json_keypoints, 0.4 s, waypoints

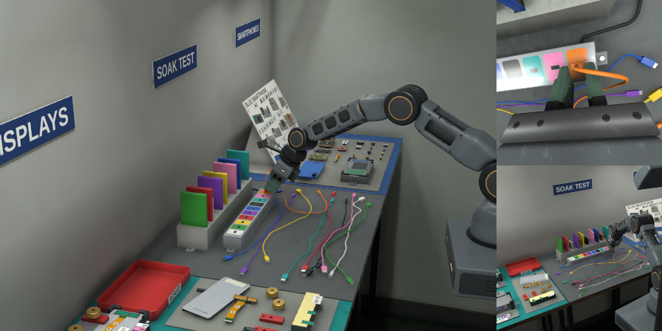R 698 -207 61, 50 -4 -87, -9 -100 -1, 20. Base. Camera 374 1641 802, 20 -92 -34, -98 -21 0
{"arm": {"points": [638.8, -202.0, 164.8, 700.1, -186.7, 60.8, 696.5, -226.8, 60.6]}, "base": [0.0, 0.0, 0.000]}

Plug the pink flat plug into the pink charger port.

{"arm": {"points": [600.9, -168.3, 240.8, 645.2, -142.3, 130.5, 635.3, -180.9, 124.8]}, "base": [0.0, 0.0, 0.001]}
